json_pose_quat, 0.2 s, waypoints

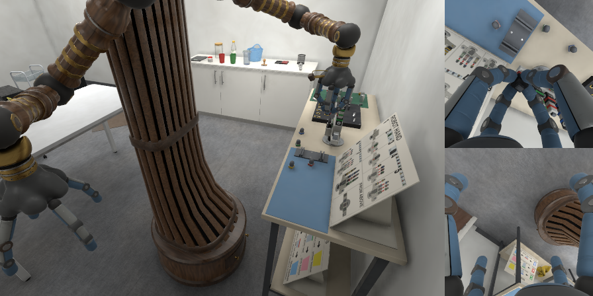R 50 -639 980, 0 0 -100, 0 100 0, 195, tips 0 -110 179, 109 0 179, 0 109 179, -109 0 179. L 590 222 1020, 0 0 -100, -98 19 0, 15, tips 0 18 177, 18 0 178, 0 -17 178, -19 0 178. Base. Camera 581 -784 1448, -37 74 -56, 90 43 -3
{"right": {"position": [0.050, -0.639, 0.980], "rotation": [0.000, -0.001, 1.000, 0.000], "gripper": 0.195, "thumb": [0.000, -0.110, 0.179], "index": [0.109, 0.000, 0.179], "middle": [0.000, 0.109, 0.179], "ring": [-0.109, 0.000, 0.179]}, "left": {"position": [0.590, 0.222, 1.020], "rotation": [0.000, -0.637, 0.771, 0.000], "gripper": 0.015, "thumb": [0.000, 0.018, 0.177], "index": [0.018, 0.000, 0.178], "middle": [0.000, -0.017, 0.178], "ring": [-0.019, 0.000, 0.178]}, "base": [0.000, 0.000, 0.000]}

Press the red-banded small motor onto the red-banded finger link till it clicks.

{"right": {"rotation": [0.000, -0.001, 1.000, -0.001]}, "left": {"position": [0.609, 0.275, 1.041], "rotation": [0.002, -0.664, 0.748, 0.002], "gripper": 0.000, "thumb": [0.000, -0.007, 0.161], "index": [-0.021, 0.000, 0.150], "middle": [0.000, 0.021, 0.150], "ring": [0.019, 0.000, 0.150]}}
